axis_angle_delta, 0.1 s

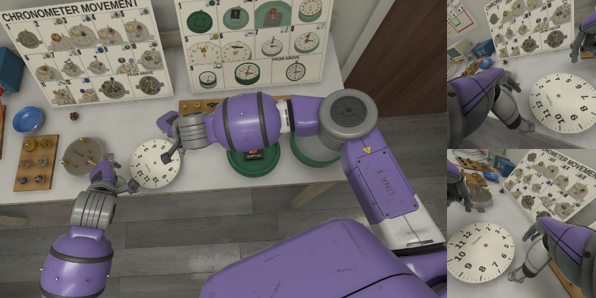R 632 -8 69, -2 16 -99, 99 10 0, 50, tips 15 2 124, 15 92 125, 6 44 74, -10 40 66. L 616 156 69, 2 -15 -99, -100 -10 -1, 51, tips 15 -2 124, 15 -91 126, 6 -44 74, -10 -40 66. Base. Camera 296 -24 777, 31 -12 -94, -55 -83 -8

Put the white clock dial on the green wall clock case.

right position: 0.0 0.0 -0.8; rotation: 0.05 -0.81 -0.58 0.1; gripper: 5.0; thumb: 0.0 0.0 0.0; index: 0.0 0.0 0.1; middle: 0.0 0.0 -0.1; ring: 0.0 0.0 0.0
left position: 0.0 -0.1 -0.7; gripper: 5.1; thumb: 0.0 0.0 0.0; index: 0.0 0.0 0.0; middle: 0.0 0.0 0.0; ring: 0.0 0.0 0.0
base: 0.0 0.0 0.0
